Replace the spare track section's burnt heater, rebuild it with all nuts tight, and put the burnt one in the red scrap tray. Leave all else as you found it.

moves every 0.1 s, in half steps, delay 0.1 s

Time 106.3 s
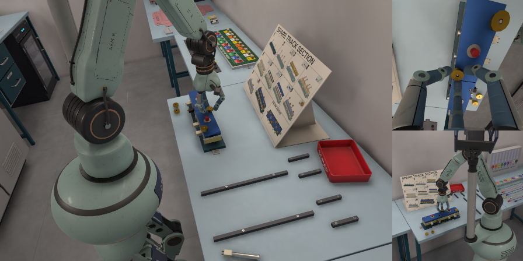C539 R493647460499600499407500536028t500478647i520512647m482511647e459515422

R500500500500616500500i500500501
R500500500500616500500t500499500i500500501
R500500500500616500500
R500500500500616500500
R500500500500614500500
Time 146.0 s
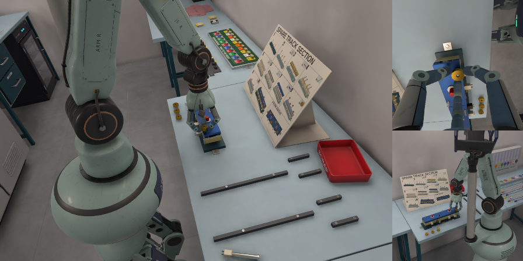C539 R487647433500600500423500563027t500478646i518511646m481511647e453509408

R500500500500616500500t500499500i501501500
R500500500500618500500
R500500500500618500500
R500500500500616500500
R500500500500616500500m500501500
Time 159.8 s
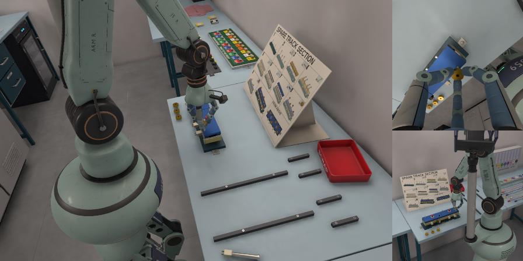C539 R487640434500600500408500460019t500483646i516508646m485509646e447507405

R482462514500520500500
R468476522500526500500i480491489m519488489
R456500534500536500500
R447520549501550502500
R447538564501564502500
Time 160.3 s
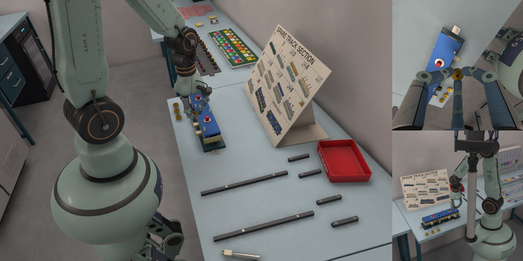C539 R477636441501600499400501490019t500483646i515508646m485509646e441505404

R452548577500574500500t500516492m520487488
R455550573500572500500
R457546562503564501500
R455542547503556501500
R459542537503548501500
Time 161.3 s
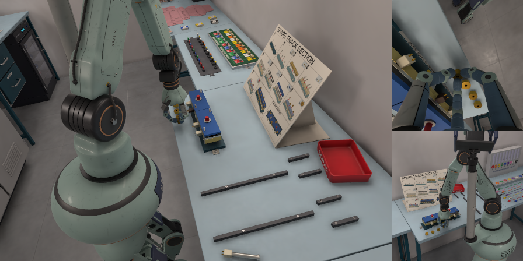C539 R462662465500600499432500573014t500486645i512508645m485508647e452519436

R500522500m521488486
hold
R499510498t500512494i483489489m520489487
hold
hold
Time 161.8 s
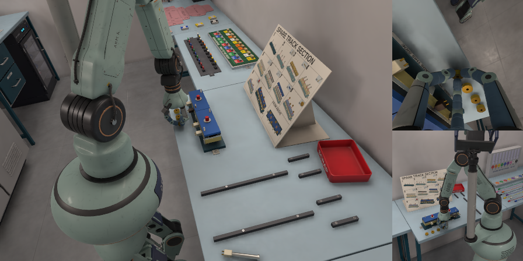C539 R462664466499600500433500574013t500486645i512508645m485508647e453520438

R501500502500500500500
hold
R500502500
hold
R500500500
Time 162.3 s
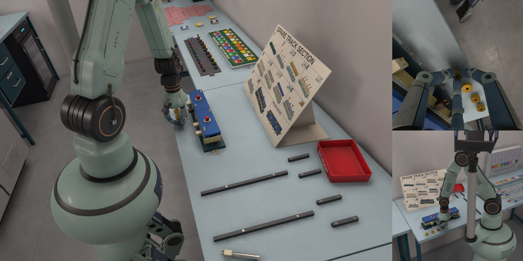C539 R462664466500600500433500574013t500486645i511508645m485508647e453520437

hold
hold
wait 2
R500504500t500506497i492494495m511494494
R501508497t500499500i499500500m500499500
R501510497t500498500i502501500m498501500
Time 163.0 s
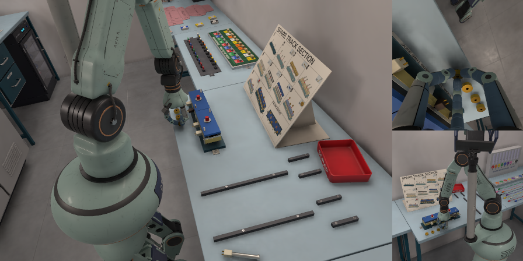C539 R462664466500600500433500574014t500486645i512508645m485508647e453520438

Rt500496500i504502500m496502500
Rt500489501i510505501m490506500
Rt500475501i524512501m478513499
Rt500467501i530516501m466520497
Rt500471501i527515501m474516499
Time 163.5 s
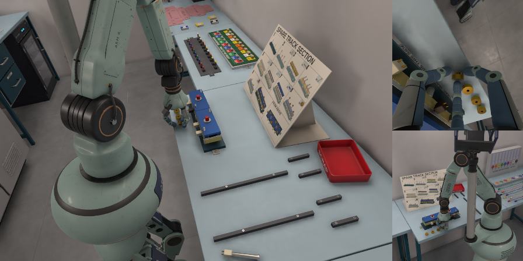C539 R462665465499600500433500574050t500467646i527516646m470517647e454521438

Ri516509500m486509500
Rm497502501
hold
Rt500499500
hold
hold
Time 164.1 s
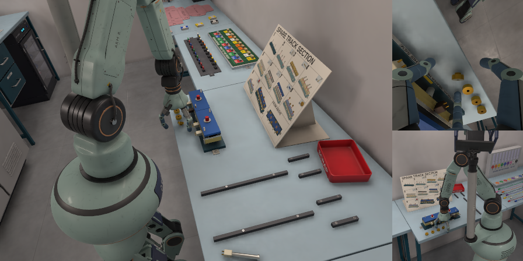C539 R462665466499600500433500574096t500444647i548528647m451528646e454521438

R500490500
R497470499499502498500
R489454500499508498500
R476448499500518500500
R464444502500528500500
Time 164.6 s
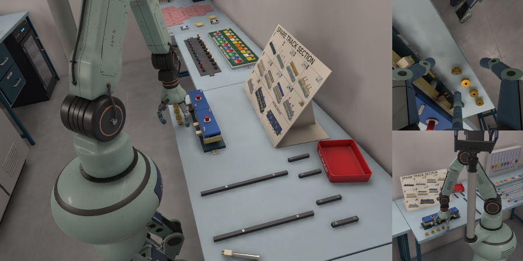C539 R460656465500600500438500579096t500444647i548528647m451528646e449515431

R458440509498538501500
R467444514499540503500
R482454519501536502500
R505462526500536500500
R528470534500542500500
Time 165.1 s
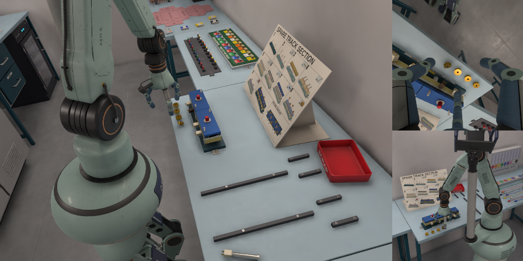C539 R453642470500600500470500595096t500444647i548528647m451528647e441509422

R550478542501548502500
R572482546500556500500
R581490542500556500500
R580498535500548500500
R569508525500538500500
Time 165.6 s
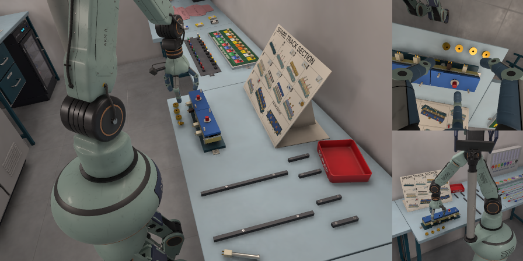C539 R472638481499600500519500598096t500444647i548528647m451528647e448513427

R550516511499524498500
R529516503501512497500
R512508502
hold
R498500501500500500500
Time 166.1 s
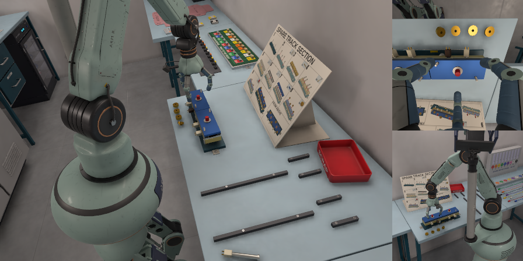C539 R479641483499600500531500595096t500444647i548528647m451528647e452516430

hold
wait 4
R500514500
R501530497
R501538497499498498500
R500538500
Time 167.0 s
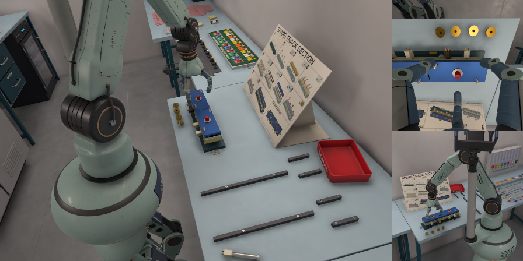C539 R479645483500600500530500595096t500444647i548528647m451528647e454518433

R500530500502500499500
R500522500
R500512500
hold
hold
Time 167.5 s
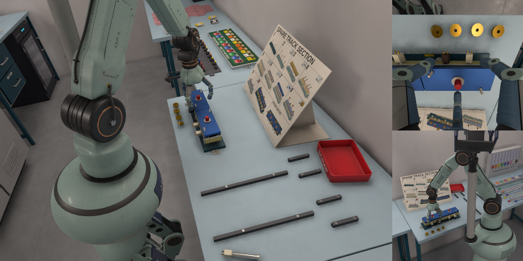C539 R479651483500600500530500595096t500444647i548528647m451528647e455520436

hold
Rt500505500i496497500m505497500
hold
Ri495497500
Rt500503500i495498500m504497500
Rt500504500i495498500m504497500
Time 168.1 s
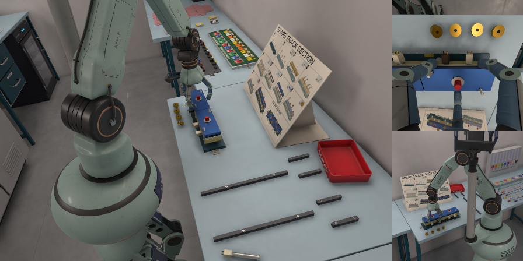C539 R479651483500600500530500595085t500449647i543525646m456525647e455520436

Rt500504500i496498500m504498500
Rt500505500i496497500m505498500
Rt500505500i500500501m500501500
Rt500505500i501501500
Rt500501500i497499500m503498500
Rt500504499i491495498m510494499
R500500500t500508498i485492497m516490497
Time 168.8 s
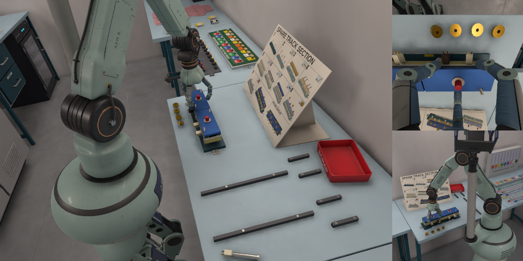C539 R479651483500600500530500595077t500455647i540523647m458525647e455520436

Rt500511498i486493497m517490497
Rt500512498i486496498m519488496
Ri489500498m518488496
Rm517488497
Ri489502499
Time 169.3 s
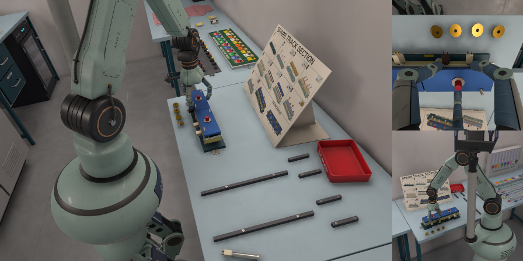C539 R479651483500600500530500595068t500459646i534516645m459524647e455520436

Ri489503499
hold
hold
R500496500i489496497m519489496
R498494501
R498490501
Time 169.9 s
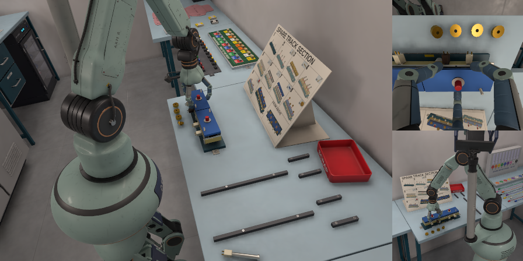C539 R479651483500600500530500595067t500460646i533515645m458524647e455520435

R500484500
R500480500i490501498m518489496
R500478500
R500472500
R501470497
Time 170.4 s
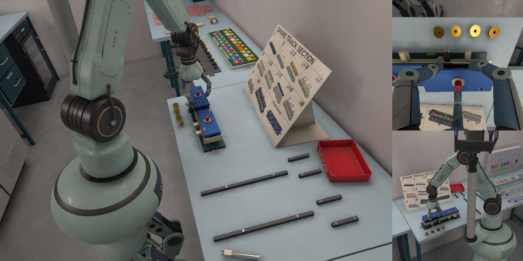C539 R479645483500600500530499595066t500461646i532514645m458525647e453517432

R505470491
R512472482i490503498m517487496
R524476466
R535486450
R548490434
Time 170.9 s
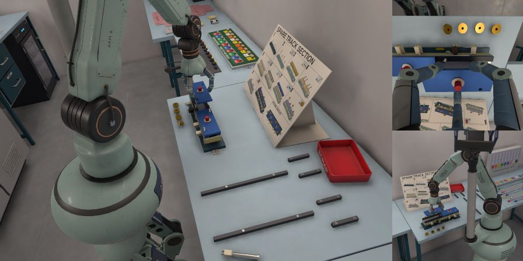C539 R484639475500600501530499595066t500461646i531515645m457524647e452514425

R557494419
R562496411
R564498410
R564502410
R564506412
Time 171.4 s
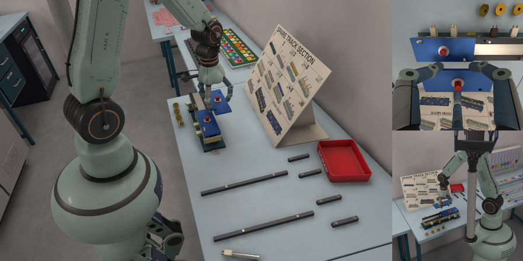C539 R501638452500600501530499595066t500461646i531515645m457524647e457512414

R564508412i492498498m520489496
R566510411
R564514412
R564520412i490500498m518488496
R565524413
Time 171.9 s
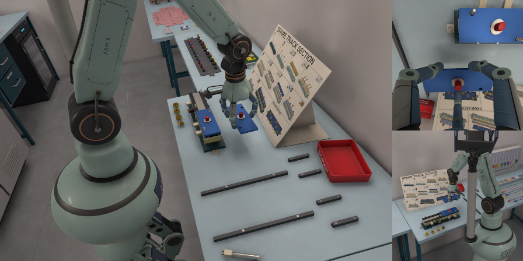C539 R519642428500600501530499595065t500461646i532513645m458525647e466515407

R565526413
R563526414i490502498
R563528414
R569530418
R575530431
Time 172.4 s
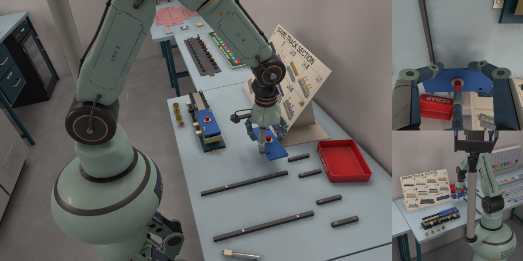C539 R537649405500600501530499595065t500461646i531513645m458524647e480523399

R581532450
R581532470
R568526486
R549516497i489503498m518487496
R526508500
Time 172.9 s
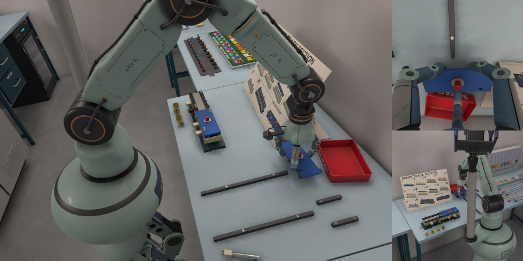C539 R556657397499600500530500595065t500461646i531513645m458524647e493535395

R509502501
hold
hold
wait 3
R496516502
R494532502
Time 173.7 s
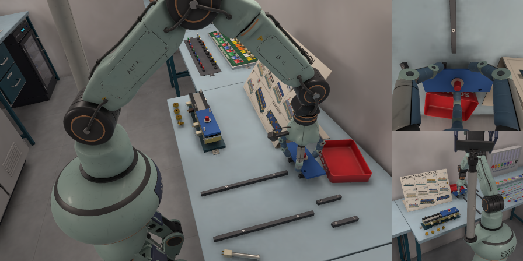C539 R557657397500600500530500595065t500461646i531514645m457524647e495537396

R496532502
R496526502
R498514501m519489496
hold
hold
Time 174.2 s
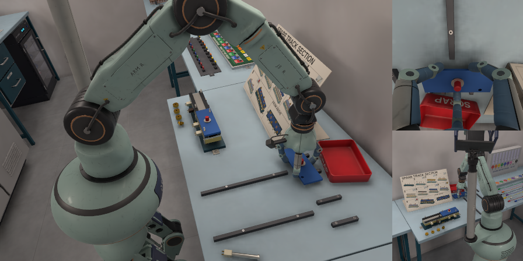C539 R557664397500600500530500595065t500462646i530514645m457524647e497539396

R500502500t500505499i494500499m515491498
Rt500502500i498501500m505497500
Rt500499500i501501500m499500500
Rt500497500i503502500m497501500
Rt500494500i504503500m496502500
Rt500482500i519513501m488507500
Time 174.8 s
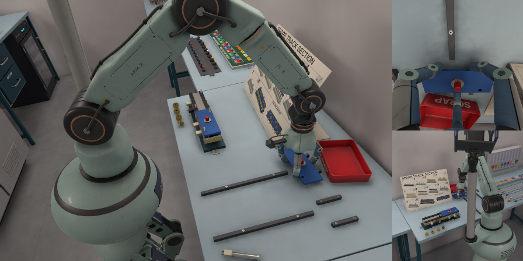C539 R556664397500600500530500595072t500459646i533515645m453526647e497539396

Rt500485500i516512501m490507500
Rm496503500
Rt500497500i504504500m504499499
Rm506497500
hold
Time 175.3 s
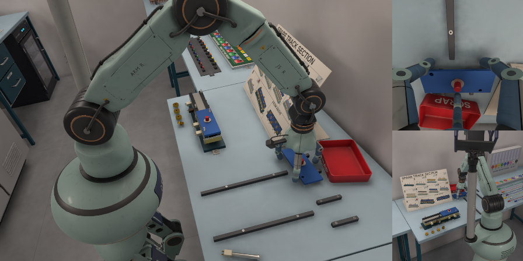C539 R557664397500600500530500595099t500444646i549527646m449530646e497539396

Ri500501500
R500496500
R500478500
R498458501
R491446508
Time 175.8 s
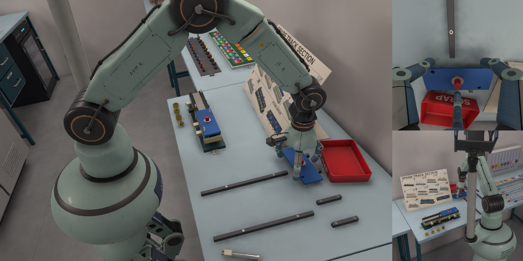C539 R556660398500600500530500595097t500443646i549528646m451528647e495537396

R481446517
R464456533
R448468546
R433478557
R420484562
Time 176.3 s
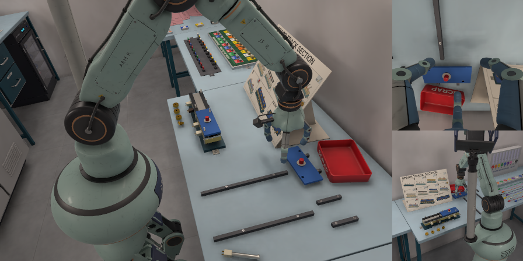C539 R545649407501600500530500595097t500443646i549528646m451528647e483526400

R415480565
R416476562
R415472560
R417470559
R414470558
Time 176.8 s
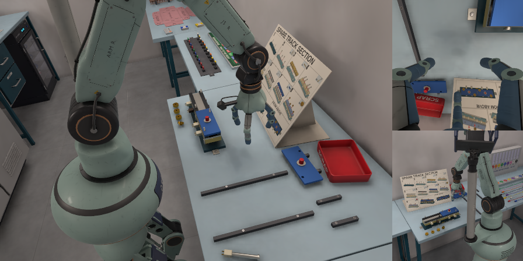C539 R521642424501600500530500595097t500443646i549528646m451528647e466515406

R413474557
R412478559
R413484561
R420498556
R426510551
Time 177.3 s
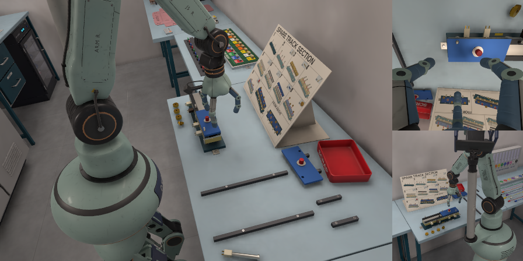C539 R497638440501600500530500595097t500443646i549528646m451528647e451508408

R444516541
R462516529
R480510515
hold
R500502500500500500500
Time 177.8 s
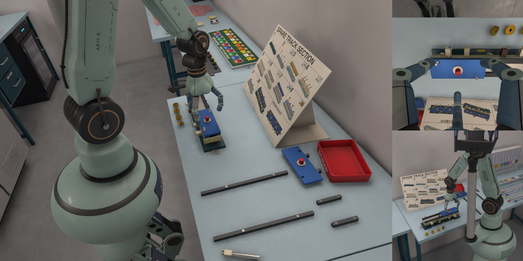C539 R487641446501600500530500595097t500443646i549528646m451528647e450508411

hold
hold
hold
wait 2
R500514500
R498530501
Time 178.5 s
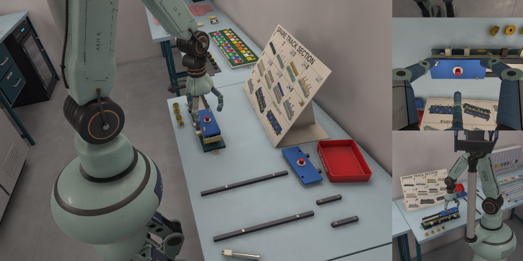C539 R487642446501600500530500595097t500443646i549528646m451528647e451509411

R498538501501500502500
R500538500
R500532500
R500522500
R500512500
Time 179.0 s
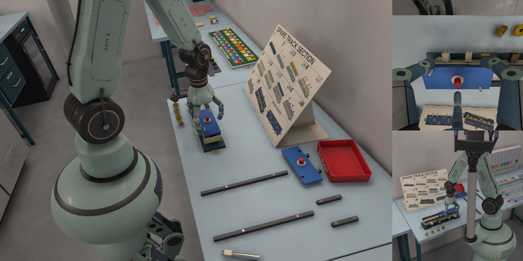C539 R487651446500600500530500595097t500443646i549528646m451528647e457513417

hold
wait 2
Rt500504500i495497500m504498500
hold
Rm504498500
Rt500502500i495497500m504498500
